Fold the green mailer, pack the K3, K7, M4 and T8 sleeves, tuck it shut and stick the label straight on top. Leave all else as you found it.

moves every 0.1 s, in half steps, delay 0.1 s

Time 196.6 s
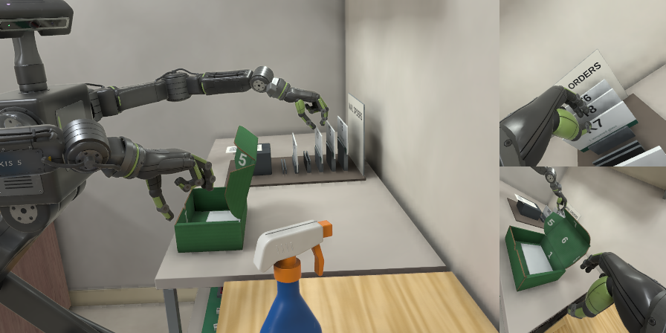C517 R466573447530592524572461557076t515501624i524592625m507592626r490540566l479539560e366533391 L549576603534594499406534503014t515468625i524438625m506438625r490460566l479461560e437542629

L497518501
L497522501
L497520501
L497520501
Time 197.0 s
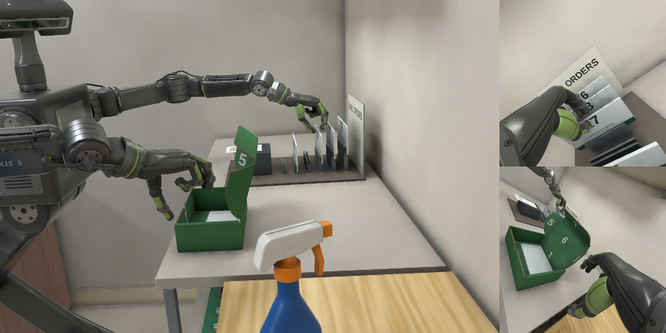C517 R466573447530592524572461557076t515501624i524592625m507592626r490540566l479539560e366533391 L548580603534594499406534503014t515468625i524438625m506438625r490460566l479461560e437544629

L497518501
L499510502
hold
hold
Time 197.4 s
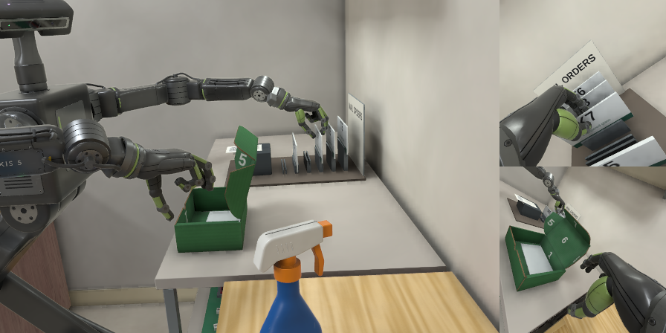C517 R466573447530592525572461557076t515501624i524592625m507592626r490540566l479539560e366533391 L548584603534594499406534503014t515468625i524438625m506438625r490460566l479461560e437545629

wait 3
L497496501
hold
hold
L497498501
hold
Lt500494500i500505500m500505500
hold
Lt500494500i500506500m500505500
